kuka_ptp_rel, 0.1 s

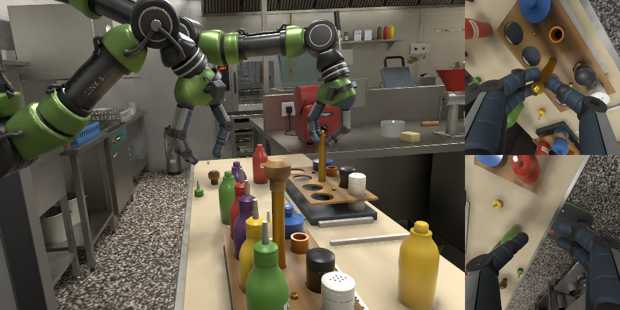R joints 7 -8 137 22 -94 153, 419 -219 1106, 0 0 -100, -88 -48 0, 38, tips 0 -28 145, 12 27 147, -12 26 146. L joints -22 56 35 10 -69 154, 719 -38 1078, -18 19 -96, 68 -69 -26, 8, tips 0 13 144, 12 -11 146, -12 -12 146. Torso joints 777. Base. Camera 415 -814 1238, 9 97 -23, 99 -11 -5

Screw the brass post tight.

R: PTP_REL {A1 -0.05, A2 -0.02, A3 0.05, A4 -0.04, A5 0.00, A6 0.03}
L: PTP_REL {A1 0.03, A2 -0.01, A3 0.05, A4 2.81, A5 -4.20, A6 -12.23}
L: GRIP(0.0)
